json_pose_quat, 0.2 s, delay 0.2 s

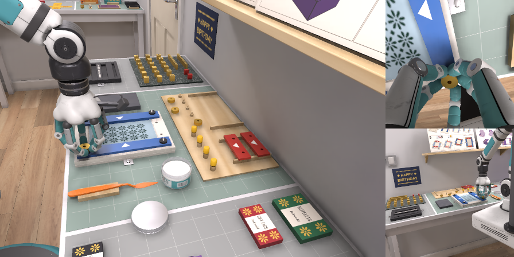R 355 -85 39, 0 0 -100, -100 -9 0, 22, tips 0 -18 144, 13 -11 144, 16 9 146, -3 21 145, -20 -3 146. Base. Camera 230 -668 462, 51 66 -55, 81 -58 6
{"arm": {"position": [0.355, -0.085, 0.039], "rotation": [0.002, -0.738, 0.675, 0.000], "gripper": 0.022, "thumb": [0.000, -0.018, 0.144], "index": [0.013, -0.011, 0.144], "middle": [0.016, 0.009, 0.146], "ring": [-0.003, 0.021, 0.145], "little": [-0.020, -0.003, 0.146]}, "base": [0.000, 0.000, 0.000]}

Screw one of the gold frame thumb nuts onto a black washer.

{"arm": {"position": [0.353, -0.084, 0.040], "rotation": [0.002, -0.896, 0.444, 0.000], "gripper": 0.026, "thumb": [0.000, -0.022, 0.145], "index": [0.018, -0.010, 0.145], "middle": [0.016, 0.015, 0.145], "ring": [-0.010, 0.020, 0.144], "little": [-0.022, -0.003, 0.145]}}
